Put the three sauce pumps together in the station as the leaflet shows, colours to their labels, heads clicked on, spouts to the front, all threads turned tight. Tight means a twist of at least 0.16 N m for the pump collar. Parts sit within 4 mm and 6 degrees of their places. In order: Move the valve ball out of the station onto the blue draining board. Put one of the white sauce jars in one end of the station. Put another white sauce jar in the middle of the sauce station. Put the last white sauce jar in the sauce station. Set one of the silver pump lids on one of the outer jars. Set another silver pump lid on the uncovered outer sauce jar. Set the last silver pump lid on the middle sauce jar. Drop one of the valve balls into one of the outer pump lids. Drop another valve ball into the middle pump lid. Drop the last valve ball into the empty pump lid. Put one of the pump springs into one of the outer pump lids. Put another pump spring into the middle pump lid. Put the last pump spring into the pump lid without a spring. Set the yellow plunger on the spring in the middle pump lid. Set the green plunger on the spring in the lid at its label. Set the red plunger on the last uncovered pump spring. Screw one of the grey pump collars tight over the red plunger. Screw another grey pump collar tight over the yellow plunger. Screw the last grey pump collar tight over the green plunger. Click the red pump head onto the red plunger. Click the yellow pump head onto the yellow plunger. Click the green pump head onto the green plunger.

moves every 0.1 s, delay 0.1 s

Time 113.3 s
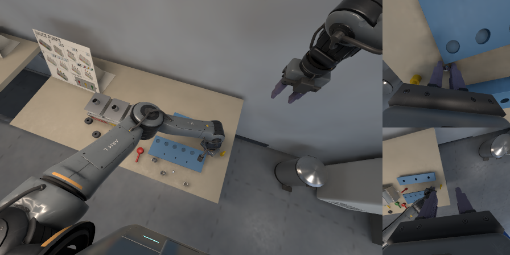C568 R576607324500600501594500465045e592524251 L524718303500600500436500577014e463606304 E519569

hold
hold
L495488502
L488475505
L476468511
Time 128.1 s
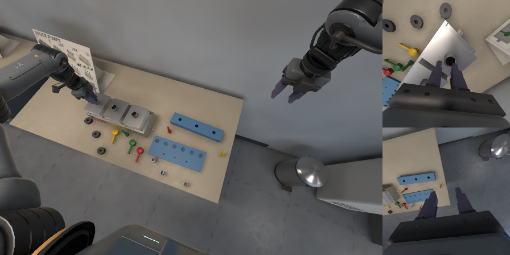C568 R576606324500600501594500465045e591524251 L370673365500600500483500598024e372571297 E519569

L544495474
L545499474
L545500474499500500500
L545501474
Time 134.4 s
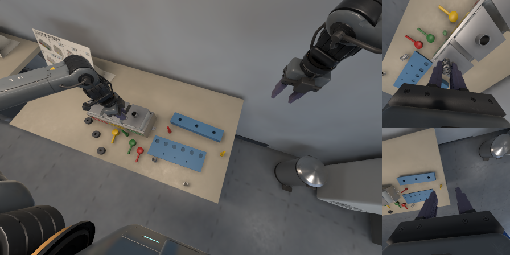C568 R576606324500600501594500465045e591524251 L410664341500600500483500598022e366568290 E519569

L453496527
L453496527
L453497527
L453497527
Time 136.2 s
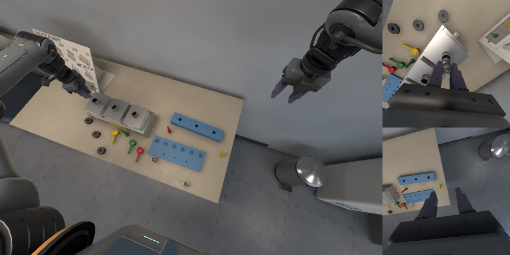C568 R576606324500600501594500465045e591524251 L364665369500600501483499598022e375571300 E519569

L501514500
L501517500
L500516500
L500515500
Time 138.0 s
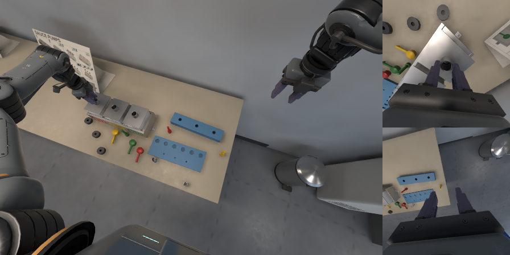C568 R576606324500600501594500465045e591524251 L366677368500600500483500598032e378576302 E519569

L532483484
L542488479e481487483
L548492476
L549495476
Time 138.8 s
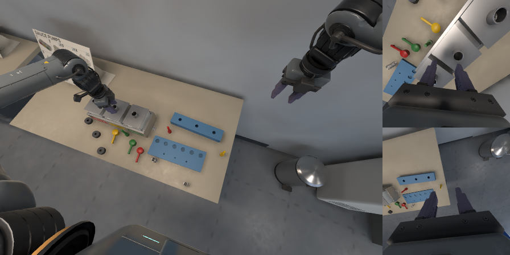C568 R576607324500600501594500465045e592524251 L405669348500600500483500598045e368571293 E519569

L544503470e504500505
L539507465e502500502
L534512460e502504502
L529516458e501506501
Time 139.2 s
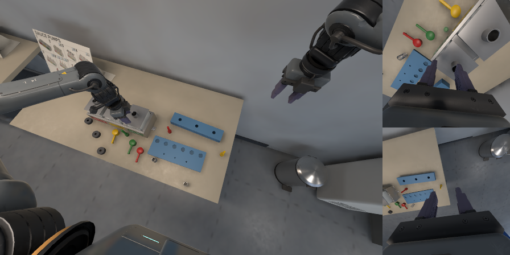C568 R576607324500600501594500465045e591524251 L422672333500600500483500598045e369571294 E519569

L526518456e502507502
L526518456
L526519456
L525519457
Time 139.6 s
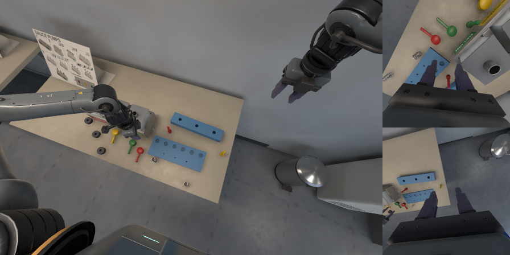C568 R576606324500600500594500465045e591524251 L434680313500600500483500598045e372575296 E519569

L524521457
L523524459
L521530465e523521514
L517534472e523522512
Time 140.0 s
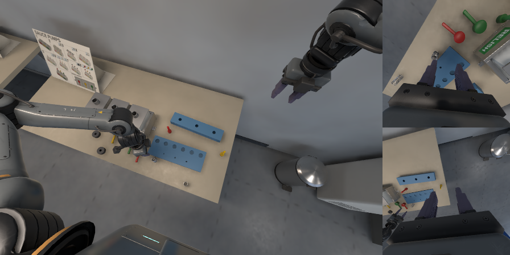C568 R576606324500600500594500465045e591524251 L444691295500600500483500598045e380584302 E519569

L510530482
L504523490
L501512496
hold
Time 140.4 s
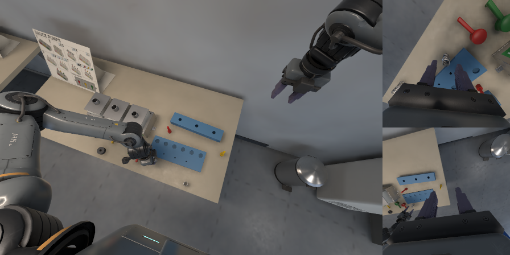C568 R576607324500600501594500465045e591524251 L446702290500600500483500598045e385590304 E519569

hold
hold
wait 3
L501511501501500500493
L501521501501500500490
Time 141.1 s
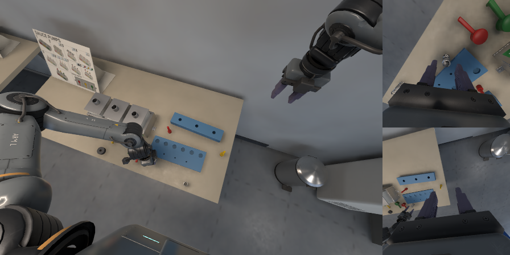C568 R576607324500600501594500465045e592524251 L447702290500600500483500598045e386591303 E519569

L501521500
L500517500
L499510501
hold
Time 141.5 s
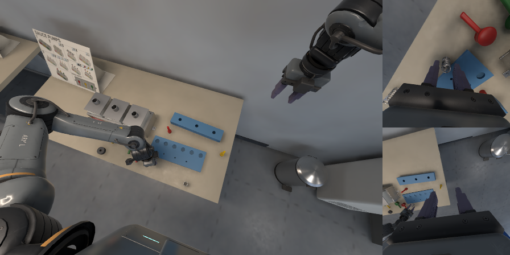C568 R576607324500600501594500465045e591524251 L447711290500600500483500598035e388596303 E519569

L500500500
L500500500500500500479
hold
hold
hold
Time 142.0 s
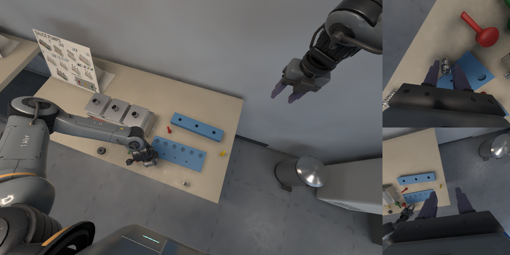C568 R576607324500600501594500465045e592524251 L447711290500600500483500598029e388596303 E519569

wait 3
L500500500500500500490
hold
hold
L499486502
L496471506e491481501
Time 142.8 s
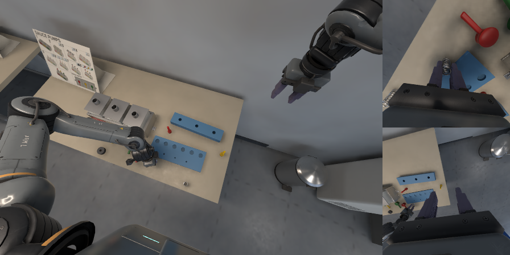C568 R576607324500600501594500465045e591524251 L447710290500600500483500598021e387594303 E519569

L488464515
L482462522
L477464528
L474467532
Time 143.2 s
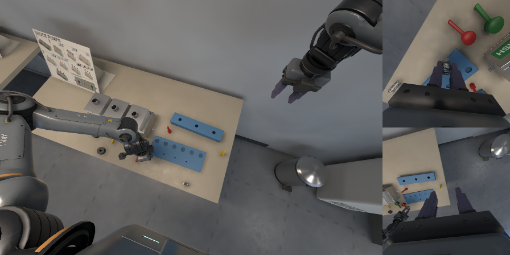C568 R576606324500600501594500465045e592524251 L441694298500600501483500598021e377582299 E519569

L473470533
L473471534
L473472534
L473473535
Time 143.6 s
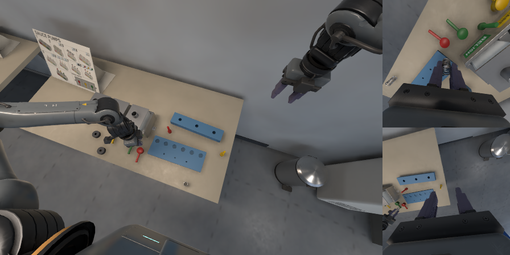C568 R576606324500600501594500465045e592524251 L429680313500600500483500598021e367574291 E519569

L472475536
L470478537
L469482539
L469486540e500491502
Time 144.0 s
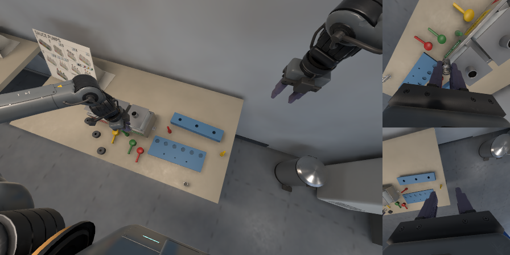C568 R576606324500600501594500465045e592524251 L416670329500600500483500598021e363571288 E519569

L468488540500500501500e504491506
L469488540e507496507
L470491538
L471495535
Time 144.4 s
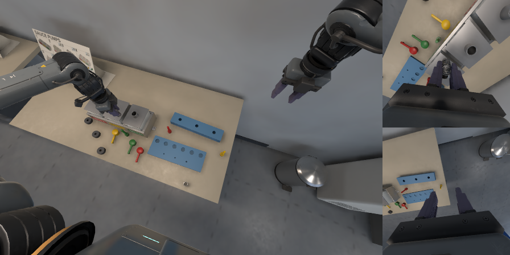C568 R576606324500600501594500465045e591524251 L403664347500600500483500599021e366569291 E519569

L477501527
L485505518
L493504509
hold
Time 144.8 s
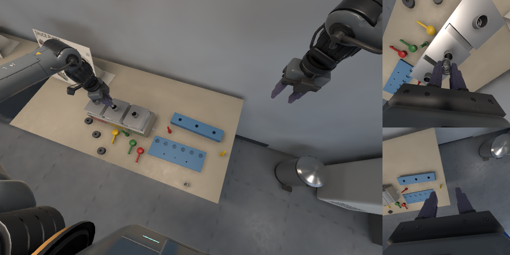C568 R576606324500600501594500465045e591524251 L394665358500600500483500598021e369569294 E519569

hold
hold
hold
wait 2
L499505500
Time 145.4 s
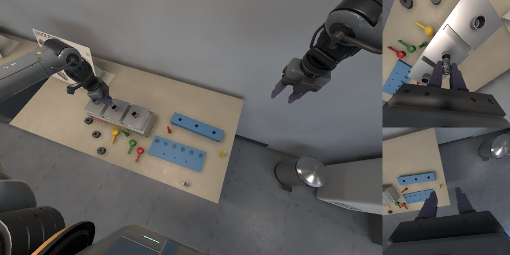C568 R576606324500600501594500465045e591524251 L394665358500600500483500598021e369569294 E519569

L499510500
L500515500499500499500
L500517500
L500516500
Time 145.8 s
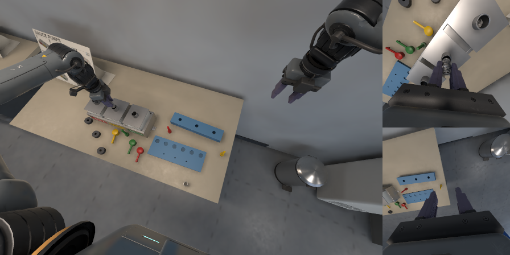C568 R576606324500600501594500465045e591524251 L394671358500600499483501599021e371571296 E519569

L500515500
L500514500
L500513500
L500508500
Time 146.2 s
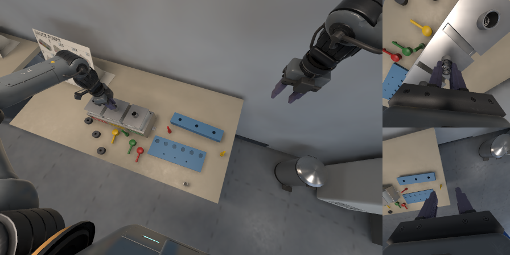C568 R576606324500600501594500465045e591524251 L394677358500600499483501598021e372574297 E519569

hold
hold
L500500500500500500511
hold
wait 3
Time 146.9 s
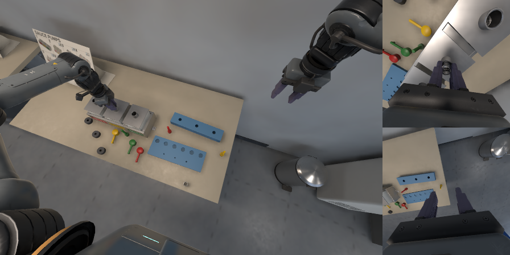C568 R576606324500600501594500465045e591524251 L394678358500600499483501598024e372574297 E519569

hold
hold
hold
L508492492500501500500
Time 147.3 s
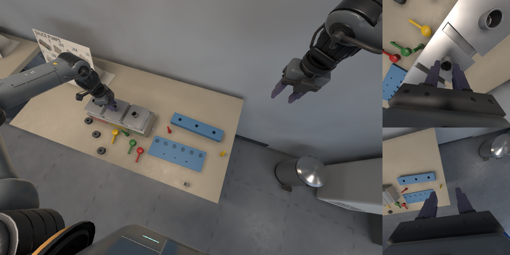C568 R576606324500600501594500465045e591524251 L394678358500600499483501598032e372574297 E519569

L518486482500503500513
L527488472500505500500e489492490
L535494465500505500500
L539499461500505500500
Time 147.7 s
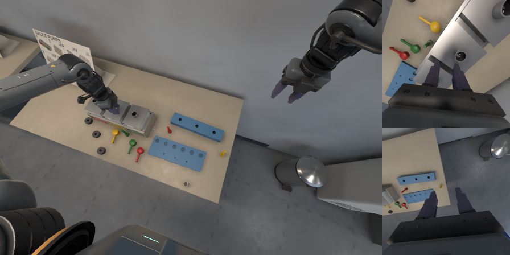C568 R576606324500600501594500465045e592524251 L405673346500600500489500599032e368571293 E519569

L539502460500506500500
L538503461500506500500
L538503462500506500500
L539503461499506500500e509501510
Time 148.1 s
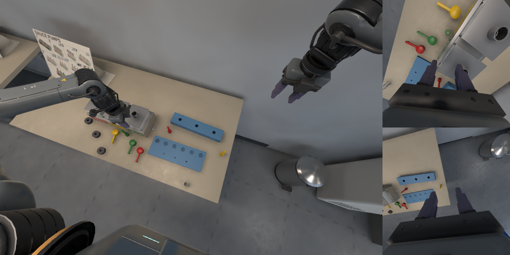C568 R576606324500600501594500465045e591524251 L422674329500600501498499600045e367573292 E519569

L540504461499505500500e511502513
L539504462500505499500e515503515
L538506461500506500500e519507518
L538508462500506500500e526509522
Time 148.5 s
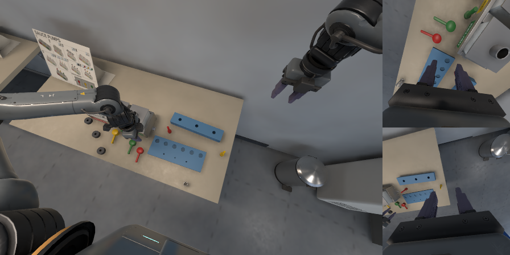C568 R576606324500600500594500465045e591524251 L439676311500600501506499600045e375574299 E519569

L539511461499506500500
L538513462499506500500
L538515462500506500500
L537516463500506500500
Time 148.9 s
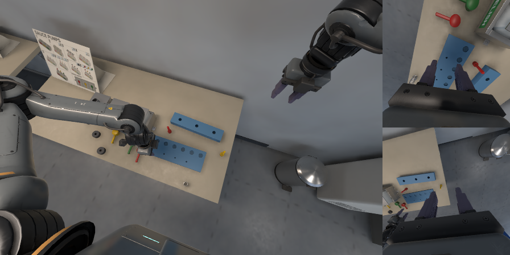C568 R576606324500600500594500465045e591524251 L455682294499600500515500599045e391581309 E519569

L537516463500506499500
L537516463500505499500e553522514
L537516463500505500500
L538516463500506500500
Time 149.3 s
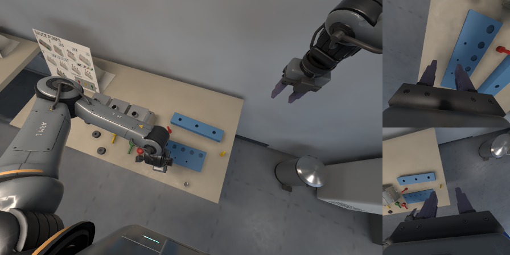C568 R576606324500600501594500465045e591524251 L472689277500600501524500597045e415592315 E519569

L537517463500506500500
L534520465500505500500
L531522469500505500500
L523519476500504500500
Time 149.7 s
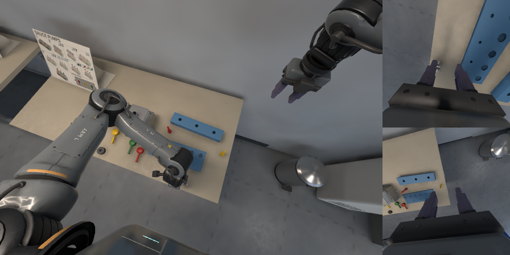C568 R576606324500600500594500465045e591524251 L487698262500600501532500595045e439604311 E519569

L515515485500503500500
L506508494
L502502499
L500500500
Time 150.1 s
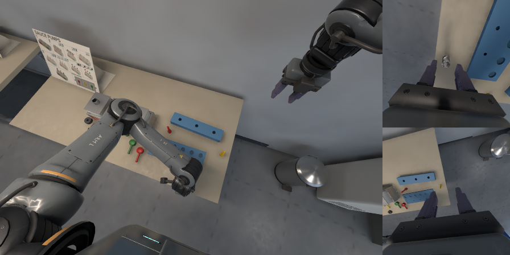C568 R576606324500600501594500465045e591524251 L491702257500600501534500594045e444608309 E519569

hold
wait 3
L501510500499500500492e499502499
L501519499499500499490e498506497
L500520499e497508496
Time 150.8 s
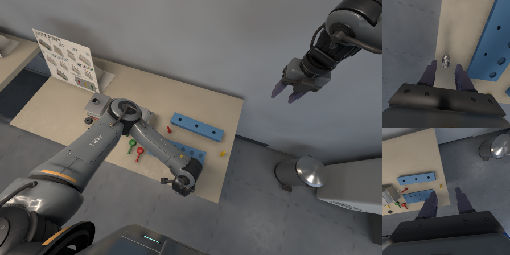C568 R576606324500600501594500465045e591524251 L491705257500600500534500594045e444610308 E519569

L500516500e498507496
L500509501e499505497
hold
L500500500
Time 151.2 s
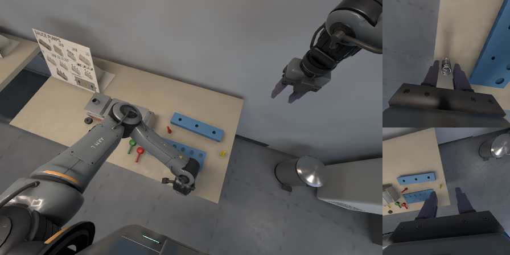C568 R576606324500600501594500465045e591524251 L491710257500600500534500594035e443612307 E519569

L500500500500500500479
hold
hold
hold
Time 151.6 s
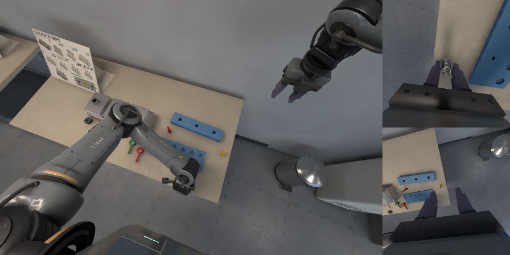C568 R576606324500600501594500465045e591524251 L491710257500600500534500594022e443612307 E519569

hold
hold
hold
L500500500500500500490
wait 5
L497487503
L493475509
L484473521
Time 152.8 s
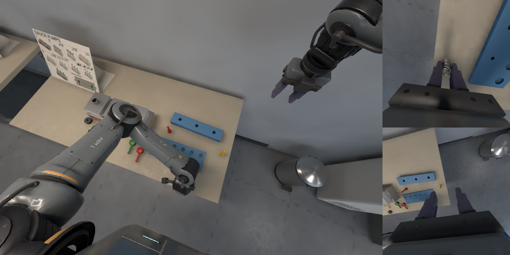C568 R576606324500600500594500465045e591524251 L490706258501600500534500594022e441608309 E519569

L476475531
L471477536
L470480538e455469510
L471482538
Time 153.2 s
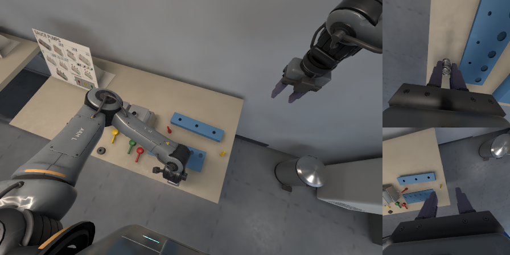C568 R576606324500600501594500465045e592524251 L480696272501600500534500594022e423596315 E519569

L471482538
L470482538
L470482538
L470482538
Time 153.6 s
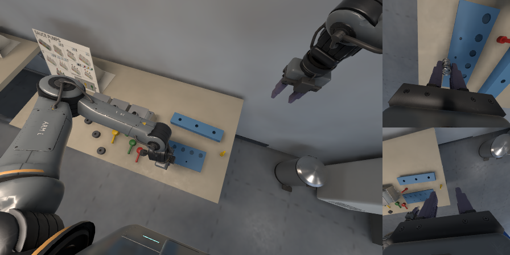C568 R576606324500600501594500465045e592524251 L467688289501600500534500594022e403585314 E519569

L470482538
L470482538e469477487
L470482539
L470482539
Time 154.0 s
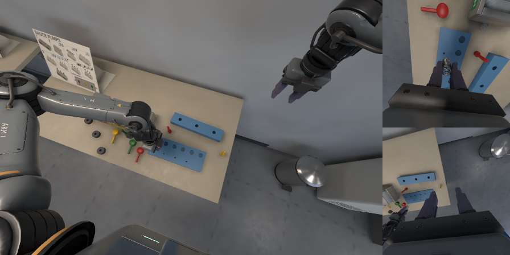C568 R576606324500600501594500465045e592524251 L454680306501600500534500594022e387575308 E519569

L470483538500500501500
L471482538
L471482538
L470482538
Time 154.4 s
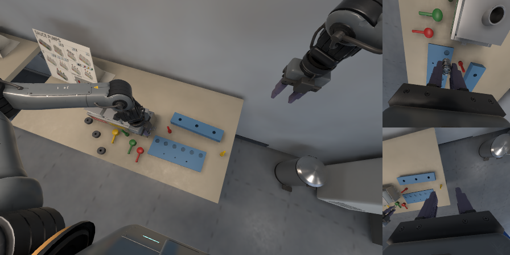C568 R576606324500600501594500465045e591524251 L441672323500600499534500594022e378570302 E519569

L470483538
L471485537
L473489535e498493498
L479496527e501495501
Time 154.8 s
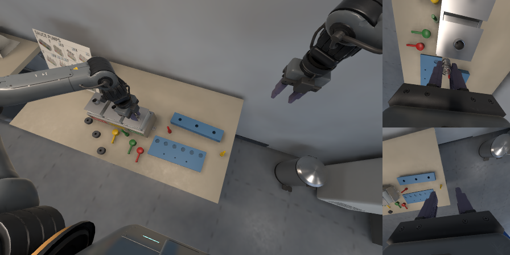C568 R576606324500600501594500465045e591524251 L428665340500600499534501594022e375567299 E519569

L486503518e501499503
L494505508
L498502502
hold
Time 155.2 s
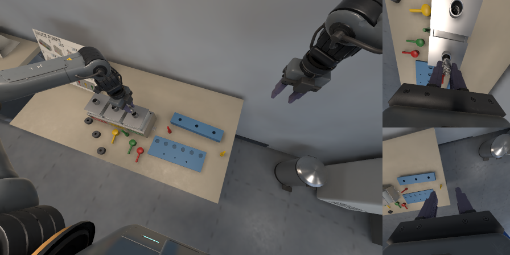C568 R576606324500600501594500465045e591524251 L423665347500600500534500594022e375567300 E519569

hold
hold
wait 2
L500505500
L500510500
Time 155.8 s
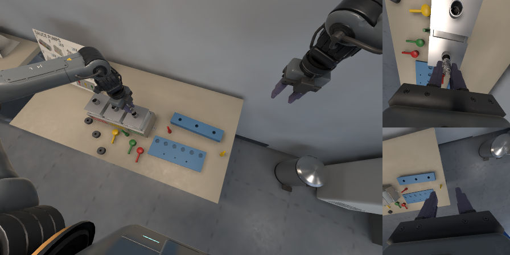C568 R576606324500600501594500465045e592524251 L423665347500600500534500594022e375568300 E519569

L500514500
L500516500
L500516500
L500515500501500499500
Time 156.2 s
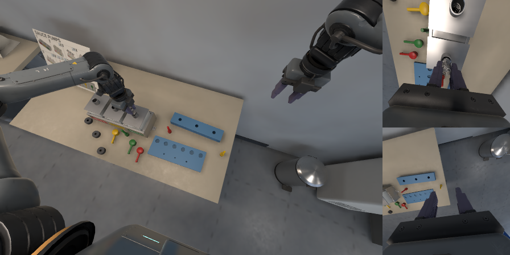C568 R576606324500600501594500465045e591524251 L423672347500600500534501594022e377570301 E519569

L500514500
L500513500500500500500
L500508500
hold
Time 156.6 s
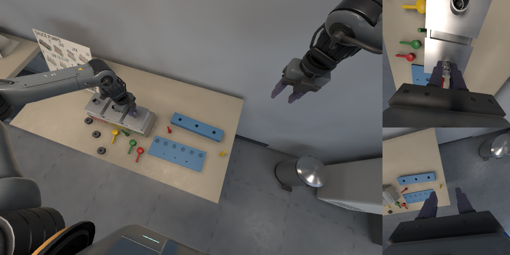C568 R576606324500600501594500465045e591524251 L423678347500600500534500594022e378572302 E519569

hold
L500500500500500500510
hold
hold
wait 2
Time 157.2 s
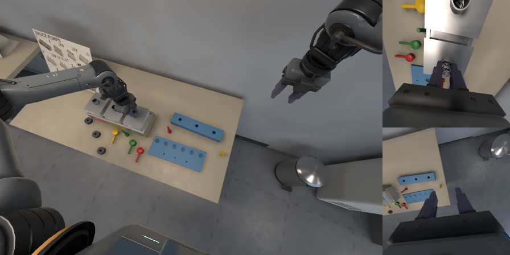C568 R576606324500600501594500465045e591524251 L423678347500600500534500594022e378572302 E519569

hold
hold
hold
L509492497
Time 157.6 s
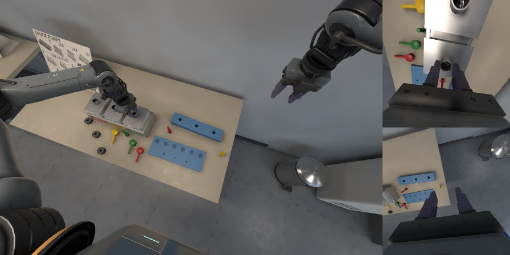C568 R576606324500600501594500465045e591524251 L423678347500600500534500594032e378572302 E519569

L520485492
L533489488500500500503
L542498483e519499515
L548503481e523501516
